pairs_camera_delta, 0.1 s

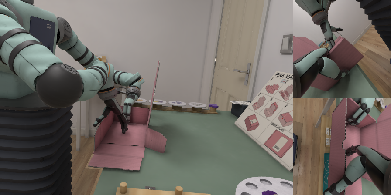R -131 114 782, -22 96 -19, 69 29 67, 81, tips 14 -22 97, 15 104 95, 4 97 99. L -85 95 945, -9 100 -2, 3 3 100, 6, tips 12 -30 104, 17 -49 105, 3 -49 105. Base. Camera 1117, 8 -97 -21

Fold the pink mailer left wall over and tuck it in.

R: position x=-1 y=+7 z=-1 rotation rx=-1.5 ry=-0.3 rz=+1.7 thumb thumb_x=-1 thumb_y=+0 thumb_z=+0 index index_x=+2 index_y=-4 index_z=+3 middle middle_x=-1 middle_y=+3 middle_z=+0 | L: position x=+2 y=-5 z=+1 rotation rx=-1.4 ry=+0.0 rz=-0.1 grip=-6 thumb thumb_x=+1 thumb_y=-6 thumb_z=-2 index index_x=+0 index_y=+3 index_z=-1 middle middle_x=+1 middle_y=+2 middle_z=-1 | base forward=+0 left=+0 turn_left=+0.0
